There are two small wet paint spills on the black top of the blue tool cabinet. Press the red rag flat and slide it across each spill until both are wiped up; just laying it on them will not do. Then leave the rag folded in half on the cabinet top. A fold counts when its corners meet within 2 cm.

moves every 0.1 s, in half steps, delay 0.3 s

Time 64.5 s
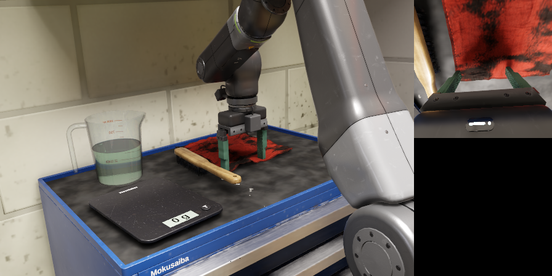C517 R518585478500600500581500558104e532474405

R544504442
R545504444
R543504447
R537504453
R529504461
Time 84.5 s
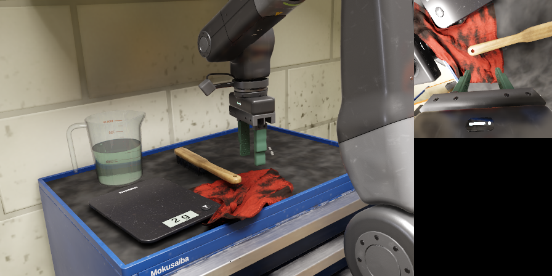C517 R520571448500600499470501595057e542461374

R507550504
R502538499
R502526499500500500503
R513514509501496502500
R526504520500494500505
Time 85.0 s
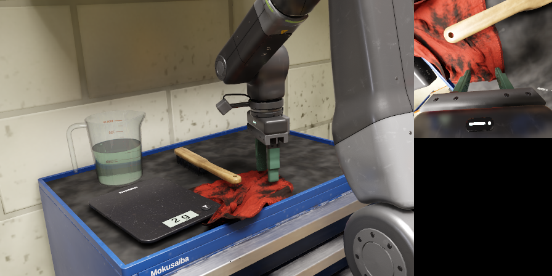C517 R527583452500600499479501598057e540463384

R536504525500492500500
R540504531500490500504
R540504533500488500500
R535504536499486498503
R517504541499484498500
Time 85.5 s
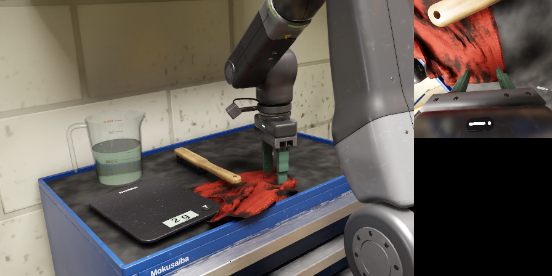C517 R532585457499600500474500597065e540465388

R500504546500484500500
R489504542500484500500
R485504535500486500500
R487504522500490500500
hold
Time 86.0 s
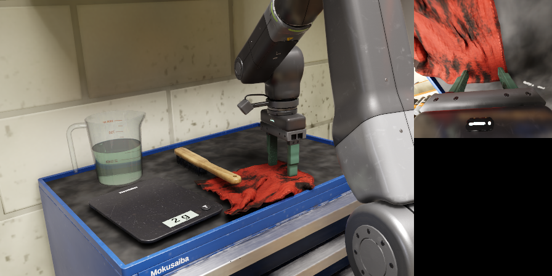C517 R537585468500600500461500592068e541468396

hold
hold
hold
hold
hold
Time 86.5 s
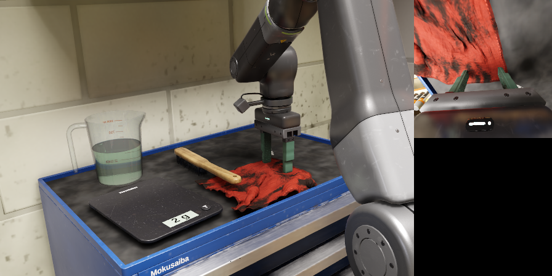C517 R535585472500600500456500590068e540469399

hold
hold
hold
R496488507500504500500
R495472518500510500490
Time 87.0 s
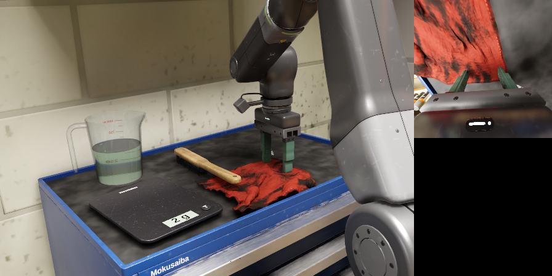C517 R535585472500600500456500590068e540469399

R496470522500520500494
R497480519500530500488
R496490516500534500500
R498494515500536500489
R498496515500536500500
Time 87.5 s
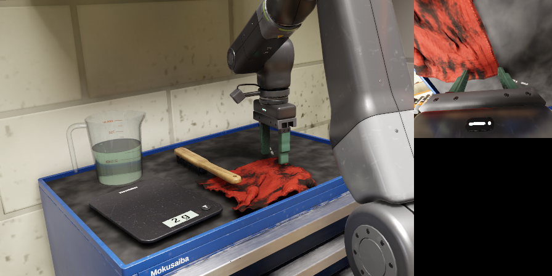C517 R534581476500600500466500594068e540469399

R497498513500534500494
R497500511500534500500
R497500513500534500496
R498510515500530500500
R498520517500522500500
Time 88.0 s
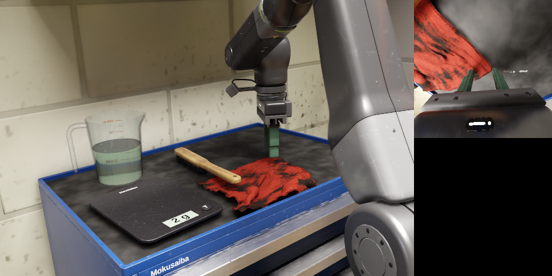C517 R533580481500600500499500600044e539471402

R497524511502512499500
R499524502
R501514496
hold
hold
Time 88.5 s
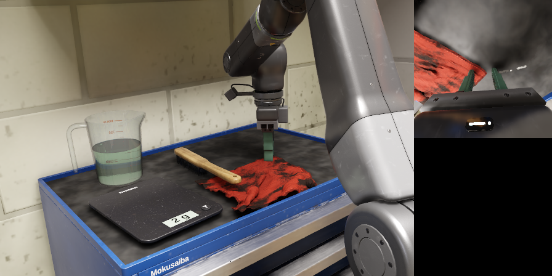C517 R532585485500600500520500598040e538474407

hold
R499502498500500500488
R499502496500500500475
R500502494
R500502494500500500466
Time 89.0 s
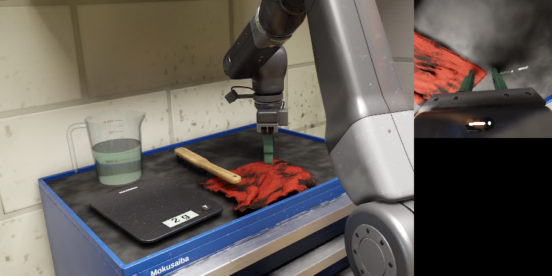C517 R533585484500600500520500598040e538474408

R499502496
R499502496
R498502494500500500495
R498502494
R500502494
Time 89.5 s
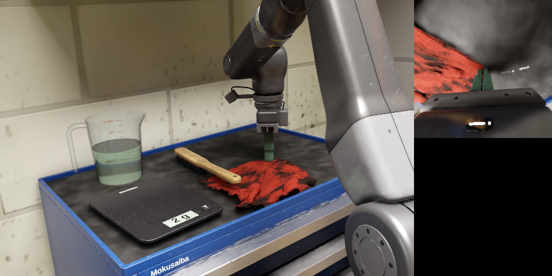C517 R532585484500600500520500598002e538474408

R500502492
hold
R500500494
R501482498
R505460503
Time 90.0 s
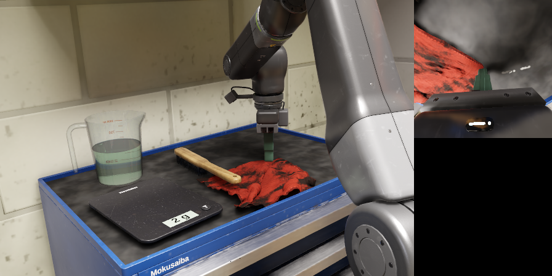C517 R532585483500600500521500598000e538474407

R511442511
R518438522
R526456541
R531480558
R533494566
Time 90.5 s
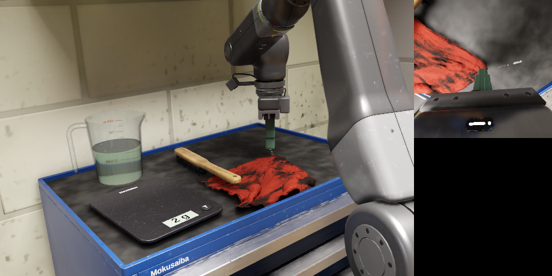C517 R534576485500600500521500598000e539472405

R529496567
R522500566
R515502569
R505504571
R497506571
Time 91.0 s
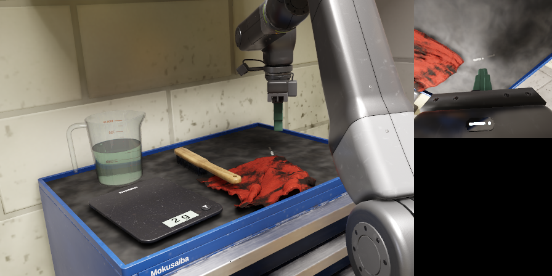C517 R542572502500600499520501598000e542478414

R492508571
R488512570
R482516569
R477520567
R473524561
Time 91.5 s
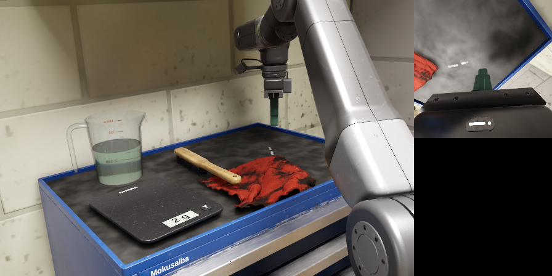C517 R542574522500600499520501598000e541492430

R470526558
R472522549
R478518539
R487508520
hold
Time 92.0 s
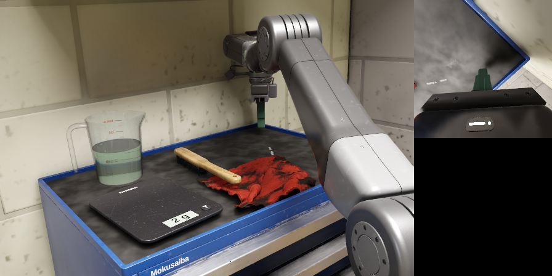C517 R535581540500600499520501598000e537514446

hold
hold
R499500498
hold
R499490490
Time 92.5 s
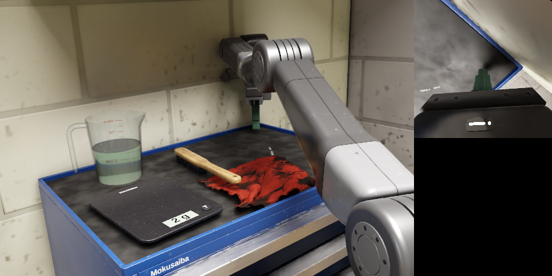C517 R533582544500600500521500598000e535525451

R499476473
R499470451500500500510
R498480426
R500490409500502500518
R500494401
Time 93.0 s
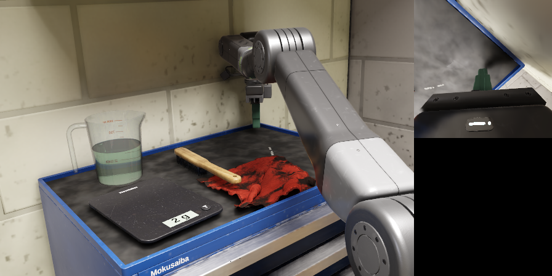C517 R533580541500600500521500598000e535520449

R498498397500502500527
R498500397
R500498396499502498509
R500498396
R498500397498502501509
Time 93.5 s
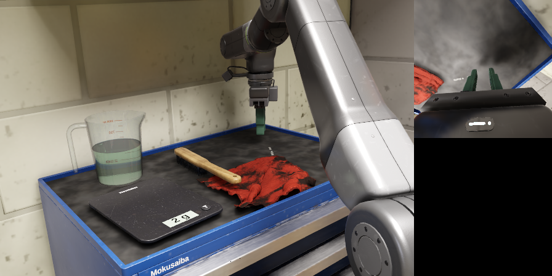C517 R533578516500600500522500598027e536491429

R500500401498502501500
R499508415
R499526444500502500500
R500536471
R501534487
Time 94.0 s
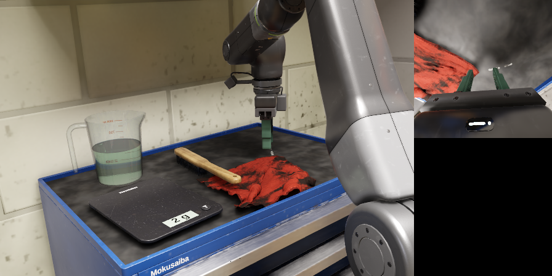C517 R533578488500600500524500597045e538475409

R499522496
hold
hold
R499502498500500500489
hold
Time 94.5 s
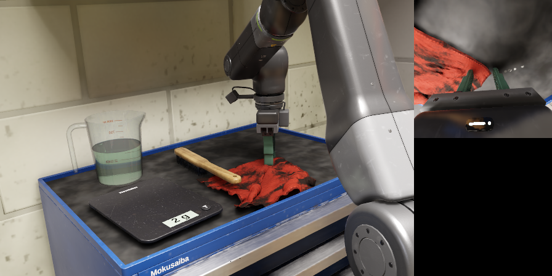C517 R533585483500600500524500597045e538474407

R499502496500500500476
hold
R501502498502500499490
R501502496502500499490
R499502496500500500494
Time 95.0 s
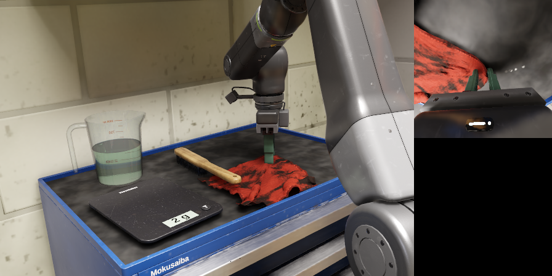C517 R533586482500600499524501597021e538474407

R499502496500500500494
R499502496
hold
R498502494
hold
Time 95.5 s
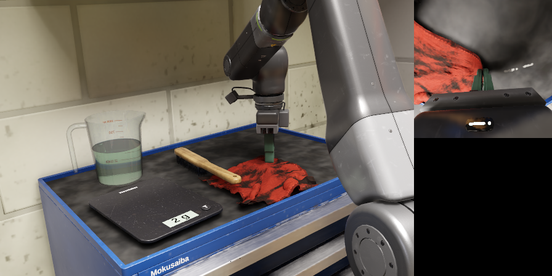C517 R533585482500600500524500597003e538473406

R500500494
R501488498
R505474503
R508462506
R508458506
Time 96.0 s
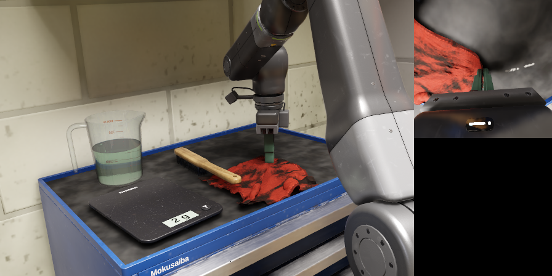C517 R532585481500600500524500597003e538473406

R505460505
R505466505
R504480501
hold
hold
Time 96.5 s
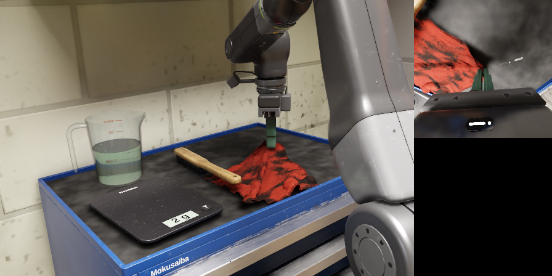C517 R534576483500600500524500597003e540471403

hold
R509496516
R518494535
R524494549
R528492557
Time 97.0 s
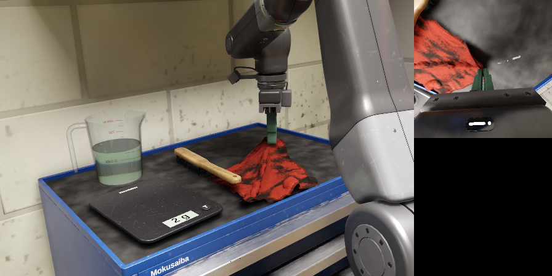C517 R534574484500600500524500597003e540471402

R528492563
R522494564
R516498566
R508500568
R502502568
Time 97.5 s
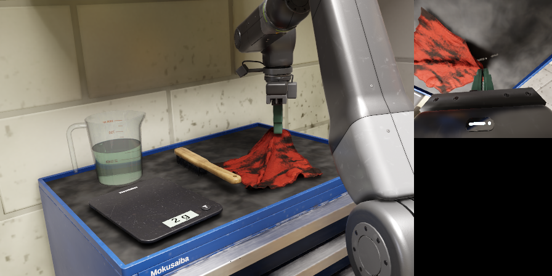C517 R541572499500600500524500597003e542477412

R498506567
R491510567
R487512566
R482516563
R477520560
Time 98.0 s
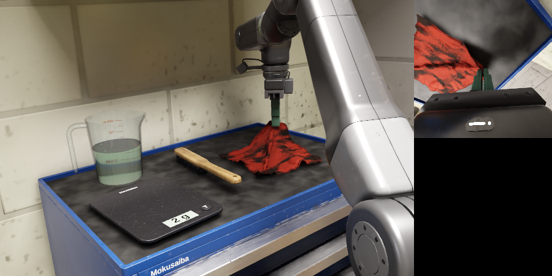C517 R542574519500600500524500597003e541489428

R472522557
R469524554
R473522547
R479518535
R488508518
